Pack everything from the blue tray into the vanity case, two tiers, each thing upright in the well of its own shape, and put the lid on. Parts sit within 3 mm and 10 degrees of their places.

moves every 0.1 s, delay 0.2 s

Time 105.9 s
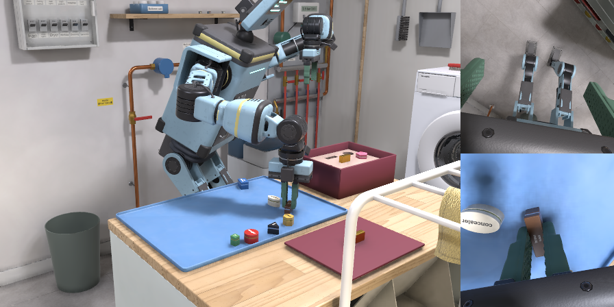C516 R541625556500600499594499465014e473560593 L580566736499600500462500408110e605524808

R512456521500505500500e502489499
R519462533500507500500
R525471542501510500500
R528481548501511501500
R530488551501512500500
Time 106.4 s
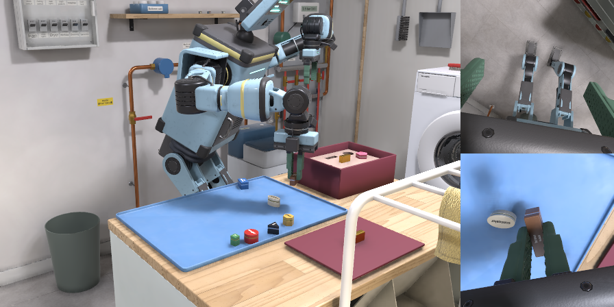C516 R548604567501600499590499457014e475555592 L580566736499600500462500408110e605524808

R530495552500512500500
R530499552500512500500e527500501
R530502552501512500500e532501503
R531503552501513500500e533502504
R531505552500513500500
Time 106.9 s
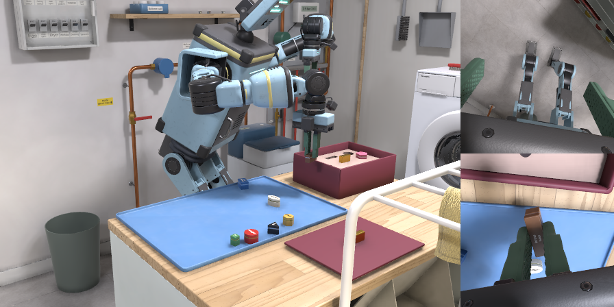C516 R564600595501600499578499438014e489555593 L580566736499600500462500408110e605524808

R530506552500512500500
R529506550500511499500
R526510545500510500500
R519512532500508500500
R512512519501505499500
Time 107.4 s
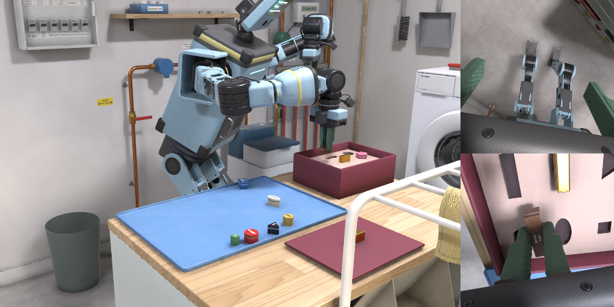C516 R580603623500600499562499422014e510558598 L580566736499600500462500408110e605524808

R505508509
R501503502500501500500
hold
hold
R500500500
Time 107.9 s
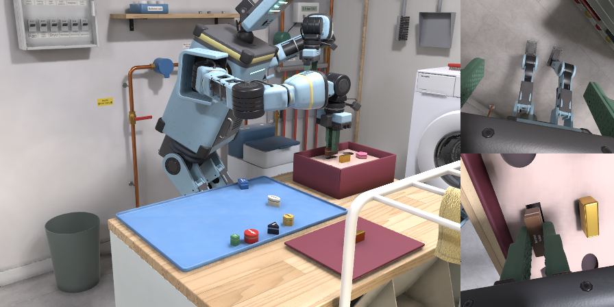C516 R585607630501600499557499418014e514560600 L580566736499600500461500408110e605524808

R500502500
R500505500
R500506500
R500505500
R500505500
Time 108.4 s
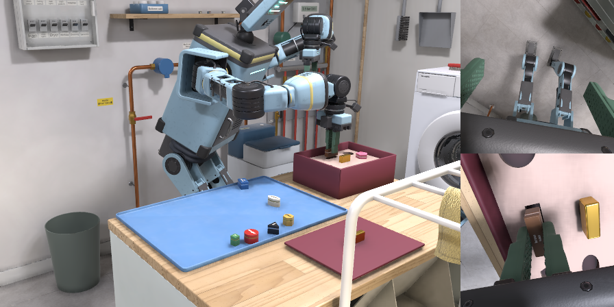C516 R585609630501600499557499418014e514560600 L580566736499600500462500408110e605524808

R500506500
R500506500
R500505500
R500503500
hold
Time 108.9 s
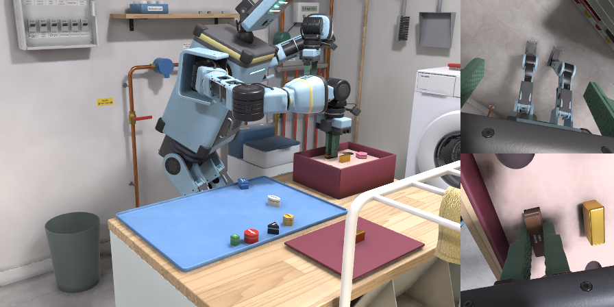C516 R585611630500600499557499418014e514562600 L580566736499600500462500408110e605524808

hold
R500501500500500500510
R500501500500500500507
hold
hold
R500496500
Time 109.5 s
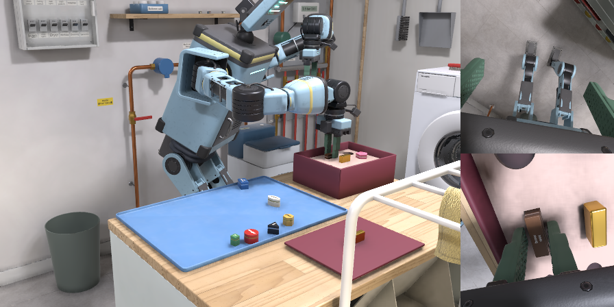C516 R585612630500600499557499418021e514562600 L580566736499600500462500408110e605524808

R500482498
R498468495500499500500
R494466488500498500500e491482495
R489473478500497500504
R483487465500495500500
